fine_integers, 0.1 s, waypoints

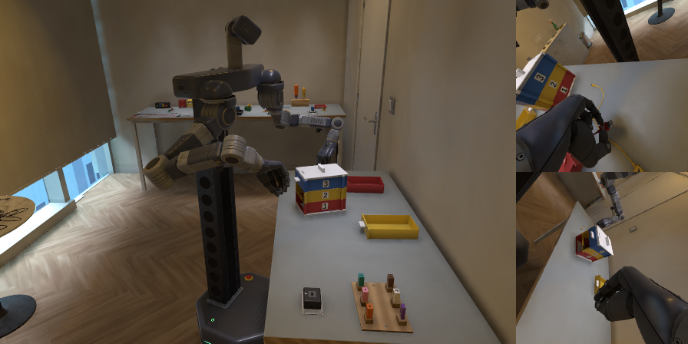R 358 -307 1093, 42 13 -90, -4 99 13, 0, tips 15 42 124, 21 51 126, 5 50 125, -12 51 122, -28 53 109. L 274 433 907, 3 9 -100, 28 96 10, 4, tips 17 -33 107, 19 -59 108, 7 -45 62, -10 -43 56, -22 -42 51. Base. Camera 815 -1244 1570, -46 81 -36, 88 48 -4
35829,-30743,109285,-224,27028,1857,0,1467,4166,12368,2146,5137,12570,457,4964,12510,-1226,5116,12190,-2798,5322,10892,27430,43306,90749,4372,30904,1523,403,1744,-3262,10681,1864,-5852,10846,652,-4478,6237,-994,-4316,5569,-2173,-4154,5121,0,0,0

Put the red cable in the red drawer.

35886,-30764,109225,-276,26995,1880,0,1492,4524,12321,2157,4905,12471,463,4891,12474,-1225,5230,12185,-2788,5403,10892,30160,44823,90725,6070,30373,2281,0,1834,-3853,10356,1942,-4980,10395,652,-4480,6229,-1006,-4344,5542,-2109,-4077,5126,-19,-12,0
